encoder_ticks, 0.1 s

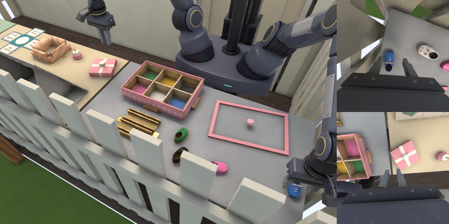R joints 22 3 -18 101 -16 64 -35, 309 -481 182, 0 0 -100, 0 -100 0, 20. L joints 10 43 -13 72 -12 60 -2, 550 391 66, 0 0 -100, 21 -98 0, 56. Torso joints 477. Base. Camera 937 190 732, -55 -32 -77, -47 88 -4
2293,2079,1838,3200,1869,2773,1655,20,2164,2536,1899,2863,1915,2728,2024,56,477,0,0,2048

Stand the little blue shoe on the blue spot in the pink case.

2293,2080,1838,3199,1869,2773,1655,20,2173,2506,1897,2915,1909,2702,2009,56,477,0,0,2048
